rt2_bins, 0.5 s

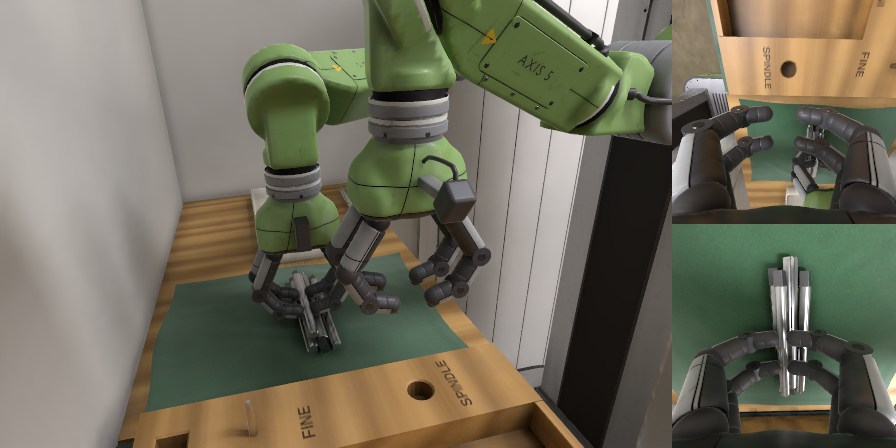R 555 162 10, 0 0 -100, -100 0 0, 6, tips 18 -12 130, 18 10 130, -18 11 130, -18 -11 130. L 478 291 92, 0 -1 -100, 100 0 0, 22, tips 18 19 131, 18 -19 130, -18 -19 130, -18 19 130. Base. Camera 599 606 314, -18 -90 -40, -98 21 -5

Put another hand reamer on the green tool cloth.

0 128 128 128 128 128 128 229 128 122 130 128 134 130 128 134 130 128 121 131 128 128 128 128 128 128 210 128 128 128 128 128 128 128 128 128 128 128 128 128 128 128
